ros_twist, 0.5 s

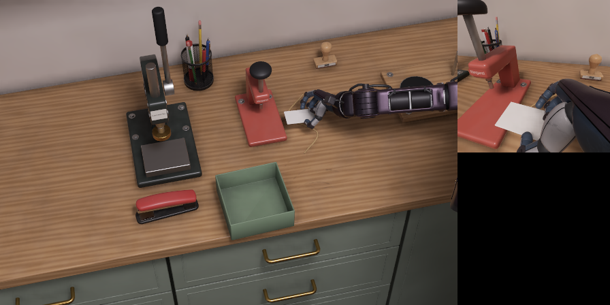R 575 -215 49, 50 45 -74, 67 -75 0, 25, tips 14 13 91, 14 65 92, 5 37 55, -8 35 49, -18 34 45. Camera -42 943 1460, 38 -52 -76, -83 -55 -4

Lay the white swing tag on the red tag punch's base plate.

twist: {linear: {x: 0.084, y: -0.010, z: -0.018}, angular: {x: -0.11, y: 0.11, z: 0.12}}
gripper: {position: 0.010}
thumb: {thumb_x: 0.000, thumb_y: 0.004, thumb_z: 0.000}
index: {index_x: 0.000, index_y: -0.002, index_z: 0.000}
middle: {middle_x: 0.000, middle_y: 0.000, middle_z: -0.002}
ring: {ring_x: 0.002, ring_y: 0.002, ring_z: -0.002}
little: {little_x: 0.000, little_y: 0.002, little_z: -0.002}
